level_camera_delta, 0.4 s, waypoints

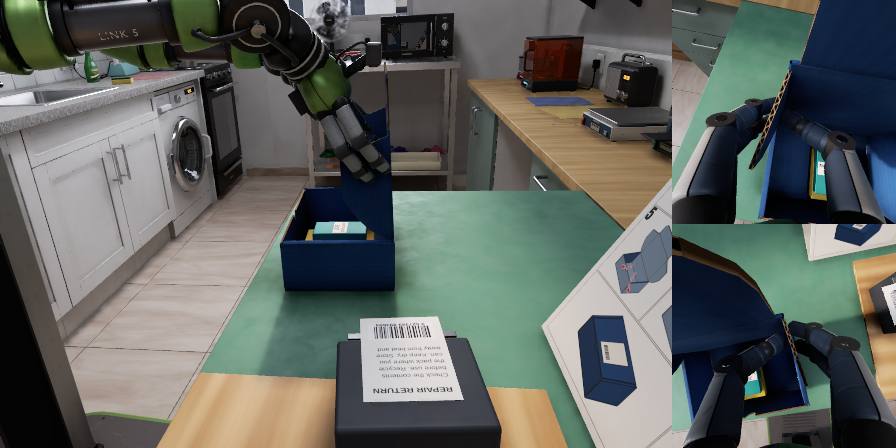R 42 171 606, 51 85 -11, -22 0 -98, 2, tips 0 -4 142, 12 12 147, -12 17 146. L 61 192 813, 71 71 -1, -2 0 -100, 2, tips 0 4 141, 12 -12 146, -12 -17 146. Base. Camera 351, -2 38 92, 100 5 0

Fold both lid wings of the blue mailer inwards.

R499501501500500500534t500480503i500513499m500516500 L501500500500500500531t500519504i500489501m500486500 B500500500
